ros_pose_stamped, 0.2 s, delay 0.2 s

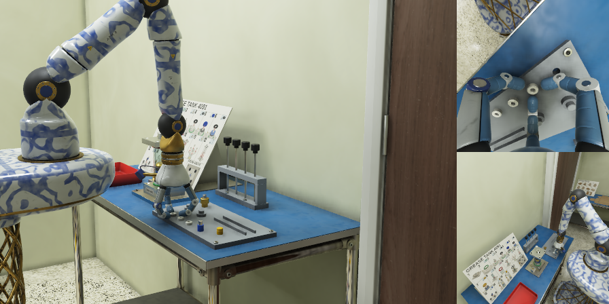R 357 -82 -1, 0 1 -100, 93 36 0, 29, tips 0 -23 132, 19 11 132, -20 11 132. Base. Camera -327 -1491 472, 51 84 -19, 85 -52 0
pose: {position: {x: 0.3569, y: -0.0815, z: -0.0012}, orientation: {x: -0.567, y: -0.824, z: -0.004, w: 0.002}}
gripper: {position: 0.0290}
thumb: {thumb_x: 0.0000, thumb_y: -0.0226, thumb_z: 0.1320}
index: {index_x: 0.0193, index_y: 0.0112, index_z: 0.1322}
middle: {middle_x: -0.0197, middle_y: 0.0111, middle_z: 0.1320}
base: {forward: 0.0000, left: 0.0000, turn_left: 0.000}

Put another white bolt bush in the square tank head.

pose: {position: {x: 0.3571, y: -0.0814, z: 0.0038}, orientation: {x: -0.568, y: -0.823, z: -0.004, w: 0.003}}
gripper: {position: 0.0150}
thumb: {thumb_x: 0.0000, thumb_y: -0.0152, thumb_z: 0.1329}
index: {index_x: 0.0120, index_y: 0.0071, index_z: 0.1331}
middle: {middle_x: -0.0125, middle_y: 0.0069, middle_z: 0.1329}
base: {forward: 0.0000, left: 0.0001, turn_left: 0.000}
